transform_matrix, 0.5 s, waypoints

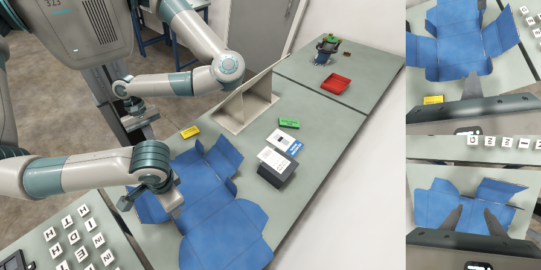R 645 -27 153, -1 0 -100, -100 -8 1, 65. L 407 25 121, 44 2 -90, 0 -100 -2, 0. Base. Camera 856 -40 723, -53 34 -78, 55 84 -1
right matrix: 0.078 -0.997 -0.007 0.645 -0.997 -0.078 0.001 -0.027 -0.002 0.007 -1.000 0.153; gripper: 0.065
left matrix: 0.900 -0.002 0.436 0.407 -0.012 -1.000 0.020 0.025 0.436 -0.024 -0.900 0.121; gripper: 0.000
base: 0.000 0.000 0.000

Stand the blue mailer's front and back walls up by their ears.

right matrix: -0.394 -0.919 0.006 0.688 -0.919 0.394 -0.002 -0.017 0.000 -0.006 -1.000 0.072
left matrix: 0.710 0.004 0.705 0.382 -0.001 -1.000 0.007 -0.031 0.705 -0.005 -0.709 0.052; gripper: 0.001
